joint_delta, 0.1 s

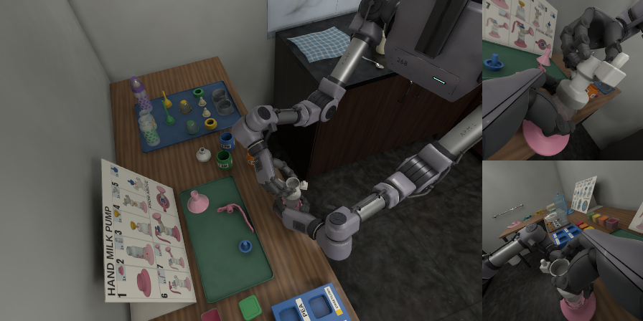R joints 36 -5 82 59 -100 4, 553 -20 985, -52 63 -58, 77 64 0, 34, tips 16 22 124, 23 70 125, 5 71 125, -12 63 121, -32 66 109. L joints 32 -6 64 64 -85 -7, 546 -22 882, -52 -74 -42, -82 58 0, 54, tips 15 -13 124, 24 -81 126, 5 -83 125, -11 -40 63, -27 -38 57. Torso joints 454. Base. Camera 910 308 1733, -30 -53 -79, -82 57 -7

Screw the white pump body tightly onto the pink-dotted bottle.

R582499359532434402485t504544481i498474491m500484494r500496499l496498500 L585503355516447418494t501499500i500505500m500505500r500500504l500500502 B500500500
